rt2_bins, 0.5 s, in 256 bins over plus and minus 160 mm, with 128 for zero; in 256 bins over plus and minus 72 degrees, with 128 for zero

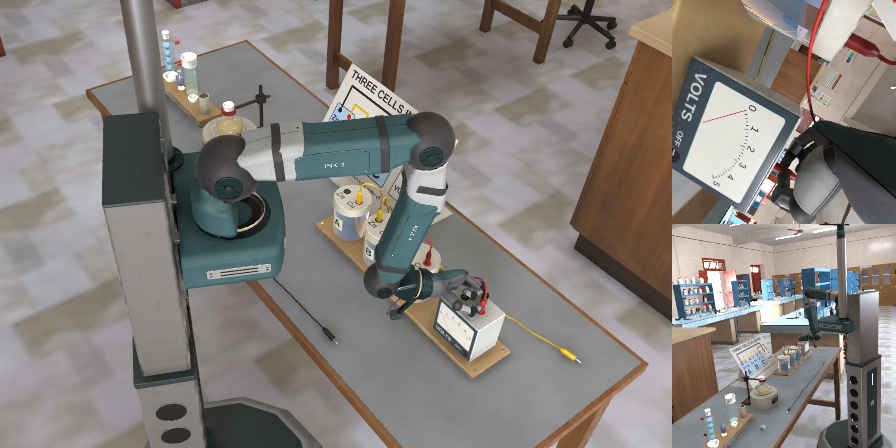R 570 -94 141, 68 -68 -27, 71 70 4, 0, tips 15 36 106, 19 56 108, 6 44 66. Base. Camera -7 -966 1293, 19 70 -69, 97 -22 5

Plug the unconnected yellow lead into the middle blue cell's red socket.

0 116 141 136 129 128 131 220 127 119 130 126 138 131 128 128 131 128 128 128
